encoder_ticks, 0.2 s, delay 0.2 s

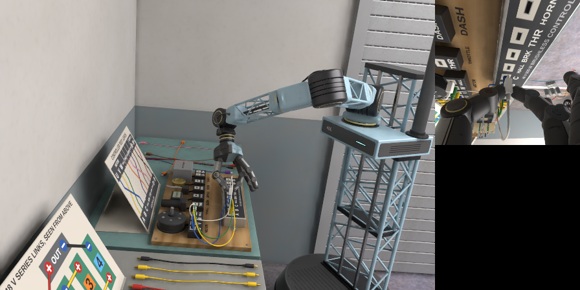R joints -36 76 -66 110 -78 -94 -57, 694 44 938, 11 57 -81, -97 26 5, 5, tips 0 -14 175, 30 96 176, 0 15 177, -30 94 176. Torso joints 624. Base. Camera 1380 1370 1612, -40 -86 -32, -91 40 8
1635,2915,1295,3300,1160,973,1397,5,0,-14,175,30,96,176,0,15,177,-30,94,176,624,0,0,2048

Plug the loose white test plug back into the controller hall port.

1632,2921,1295,3300,1167,974,1398,0,0,7,165,30,96,176,0,-18,159,-30,94,177,625,0,0,2048
